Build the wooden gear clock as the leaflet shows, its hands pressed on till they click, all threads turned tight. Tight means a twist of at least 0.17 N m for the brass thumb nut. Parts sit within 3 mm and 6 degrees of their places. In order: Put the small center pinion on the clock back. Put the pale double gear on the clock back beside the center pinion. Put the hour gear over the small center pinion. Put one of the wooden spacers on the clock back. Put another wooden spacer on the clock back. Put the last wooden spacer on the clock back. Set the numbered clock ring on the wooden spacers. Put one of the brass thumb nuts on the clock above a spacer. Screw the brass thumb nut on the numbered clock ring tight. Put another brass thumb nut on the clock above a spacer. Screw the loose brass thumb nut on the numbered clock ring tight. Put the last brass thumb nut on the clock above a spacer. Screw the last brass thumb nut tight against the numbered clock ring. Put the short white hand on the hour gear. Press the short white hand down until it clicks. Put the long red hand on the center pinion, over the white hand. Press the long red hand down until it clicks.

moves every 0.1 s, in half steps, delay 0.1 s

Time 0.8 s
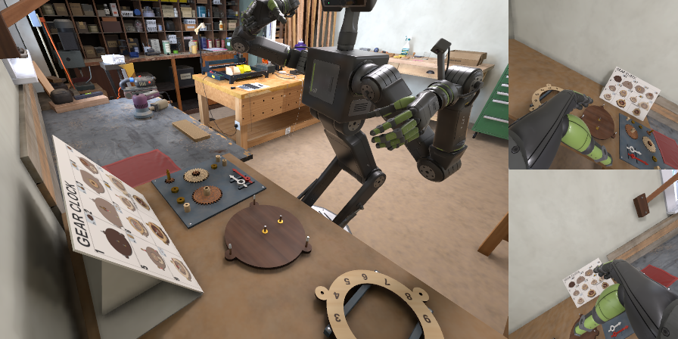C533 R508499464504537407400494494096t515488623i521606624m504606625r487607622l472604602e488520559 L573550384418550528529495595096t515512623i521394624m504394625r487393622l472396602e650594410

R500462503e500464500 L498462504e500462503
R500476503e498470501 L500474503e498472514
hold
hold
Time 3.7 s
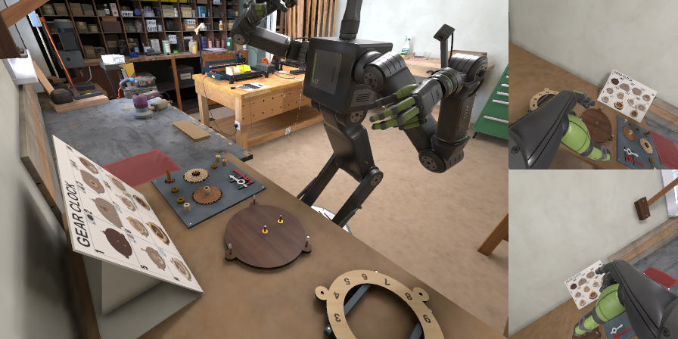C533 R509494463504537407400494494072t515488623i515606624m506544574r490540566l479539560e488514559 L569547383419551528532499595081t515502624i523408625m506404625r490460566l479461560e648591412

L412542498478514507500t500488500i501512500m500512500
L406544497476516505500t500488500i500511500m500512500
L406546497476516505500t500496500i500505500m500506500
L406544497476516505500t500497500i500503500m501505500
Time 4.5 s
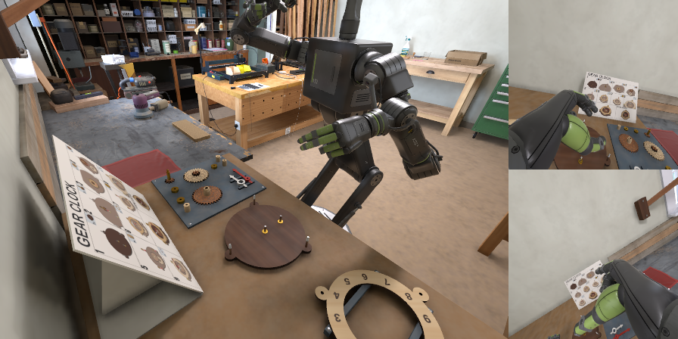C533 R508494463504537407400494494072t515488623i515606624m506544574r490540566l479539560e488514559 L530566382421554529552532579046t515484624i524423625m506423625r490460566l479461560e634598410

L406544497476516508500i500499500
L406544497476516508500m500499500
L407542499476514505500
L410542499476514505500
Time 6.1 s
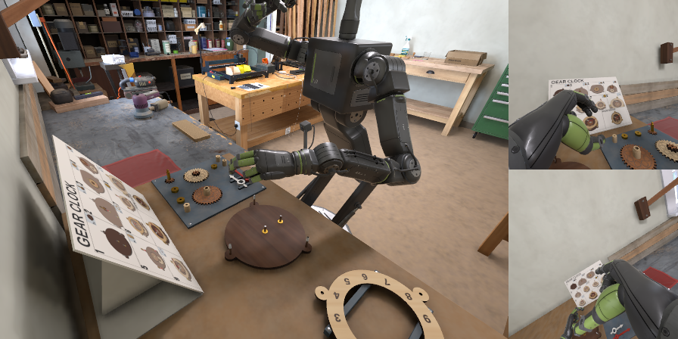C533 R508494463504537407400494494072t515488623i515606624m506544574r490540566l479539560e488514559 L493584381423558529563558552045t515483624i524423625m507423625r490460566l479461560e614596400

hold
hold
R504500502499498496500
R507506500497494490500
R509512496497490480500
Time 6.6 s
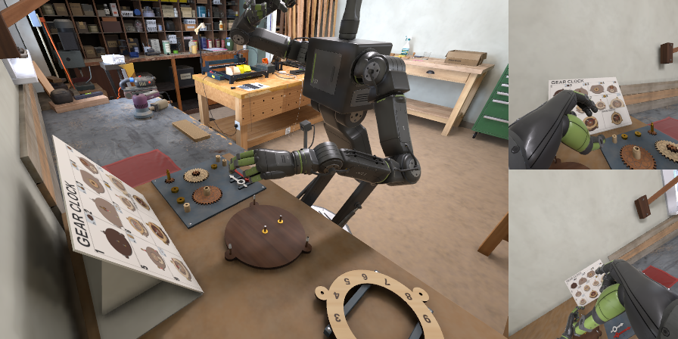C533 R509494463507536407400498492072t515488623i515606624m506544574r490540566l479539560e487515559 L493584381423558529563558552045t515483624i524423625m507423625r490460566l479461560e614596400

R514518495496486471500
R520522493494482462500e492536503
R524524492493478450500e493540508
R528522494490476440500e493550508
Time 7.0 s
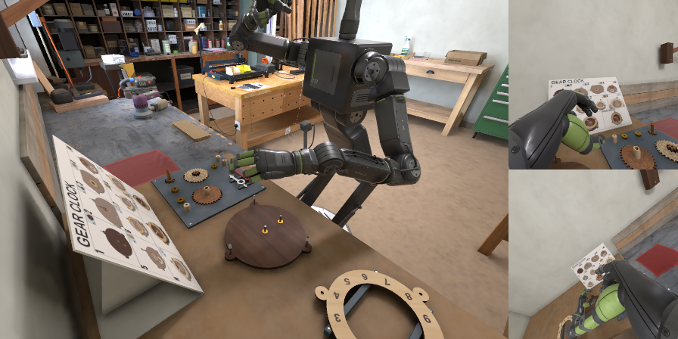C533 R513499461528528408405525479072t515488623i515606624m506544574r490540566l479539560e486523559 L493584381423558529563558552045t515483624i524423625m507423625r490460566l479461560e614596400

R532516499489474431500e493560508
R532510503486472421500e496570508
R530498510485472412500e499578508
R523486518485472402500e503582510
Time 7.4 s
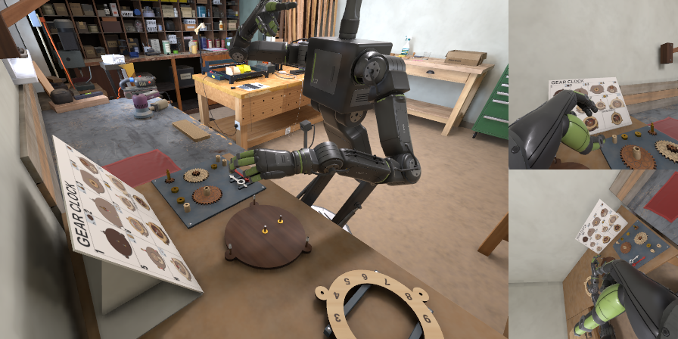C533 R520500460550500414433563461072t515488623i515606624m506544574r490540566l479539560e485532561 L493584381423558529563558552045t515483624i524423625m507423625r490460566l479461560e614596400

R509472526484472395500e508582514
R489462533481472387500e514588519
R467454542481474380500e521590522
R438452551480474373500e528590524
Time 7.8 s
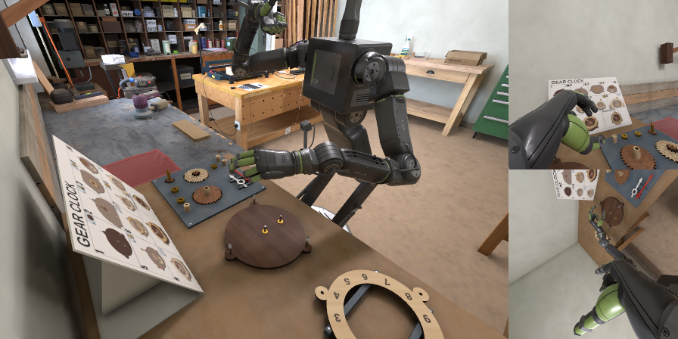C533 R518491467540442429516580443072t515488623i515606624m506544574r490540566l479539560e488554565 L493584381423558529563558552045t515483624i524423625m507423625r490460566l479461560e614596400

R411460558479476371500e535590527
R383474567478476367500e541590529
R362492572476478366500e549584529
R343520577474478365500e554580530
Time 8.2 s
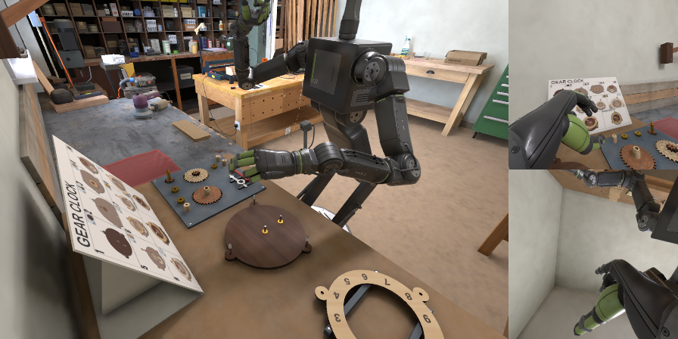C533 R492484481478421443580518443072t515488623i515606624m506544574r490540566l479539560e496572572 L493584381423558529563558552045t515483624i524423625m507423625r490460566l479461560e614596400

R332550579473480366500e558574532
R335580583471482370500e562566534
R341606585467486375500e563558535
R357630586465488379500
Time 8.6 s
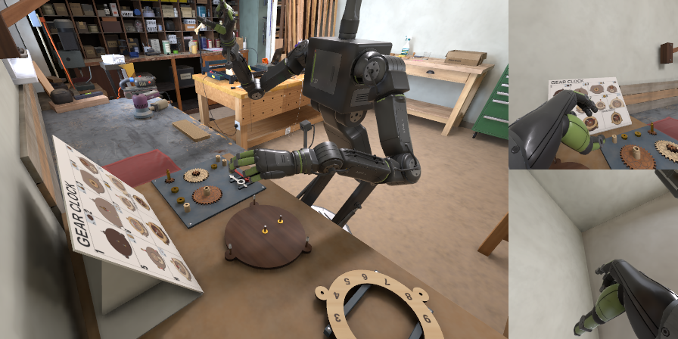C533 R454502499423461449561432460072t515488623i515606624m506544574r490540566l479539560e509586580 L493584381423558529563558552045t515483624i524423625m507423625r490460566l479461560e614596400

R377648583467490385500
R401658581466494391500 L501496502
R425662578465498399500
R449658572467500408500
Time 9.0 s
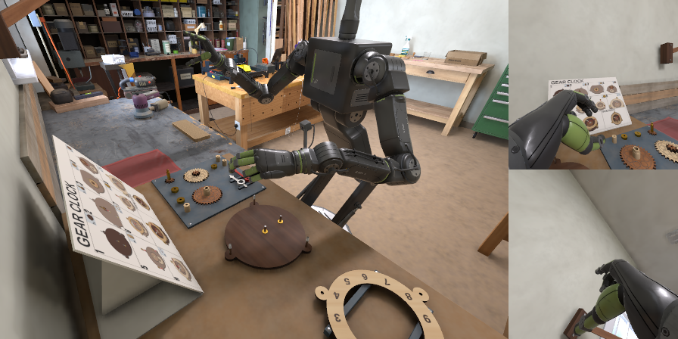C533 R431538517417516447491402485072t515488623i515606624m506544574r490540566l479539560e522593588 L493584381423558529563558552045t515483624i524423625m507423625r490460566l479461560e614596400

R469646565471502417500e553518525
R486632558474504427500e548514522
R498618551477504435500e541510519
R505600544480506445500e534506519
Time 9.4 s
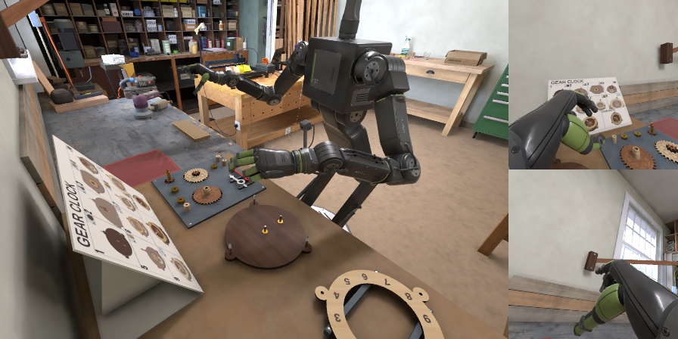C533 R427566528431544442444417503072t515488623i515606624m506544574r490540566l479539560e531596592 L493584381423558529563558552045t515483624i524423625m507423625r490460566l479461560e614596400

R509580536483506457500e527502517
R510558527488504467500e521502512
R510538520492502476500
R507522510495502486500
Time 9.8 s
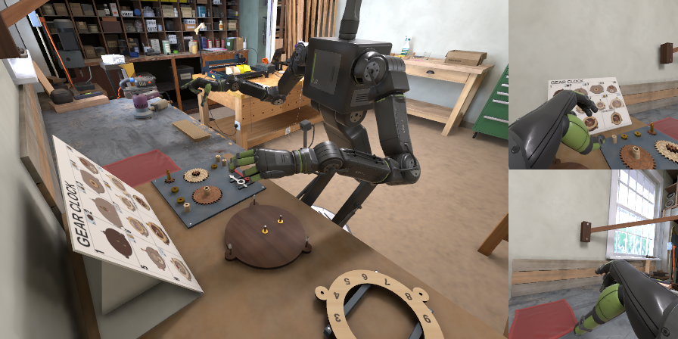C533 R430583535446557438421440514072t515488623i515606624m506544574r490540566l479539560e538596597 L493584381423558529563558552045t515483624i524423625m507423625r490460566l479461560e614596400

hold
hold
hold
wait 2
R504494502
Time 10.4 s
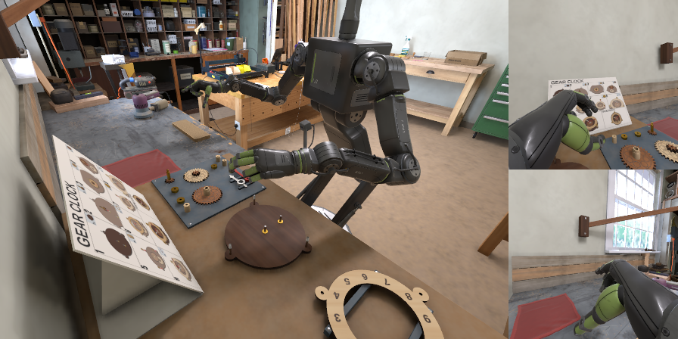C533 R430585536447557438420442516072t515488623i515606624m506544574r490540566l479539560e538597596 L493584381423558529563558552045t515483624i524423625m507423625r490460566l479461560e614596400

hold
hold
hold
B501503504
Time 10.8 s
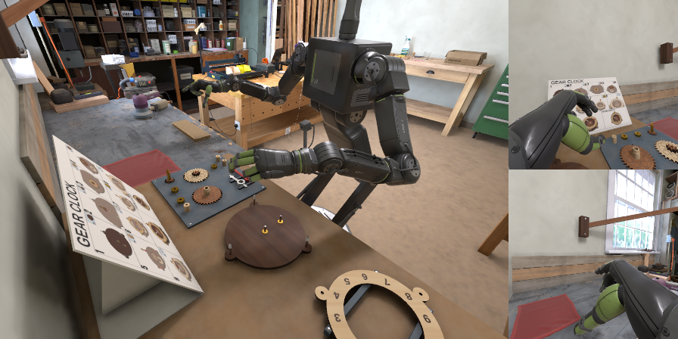C533 R430584536447557438420442516072t515488623i515606624m506544574r490540566l479539560e538597597 L493584381423558529563558552045t515483624i524423625m507423625r490460566l479461560e614596400

B505511515
B510522530
B515534546
B519543558
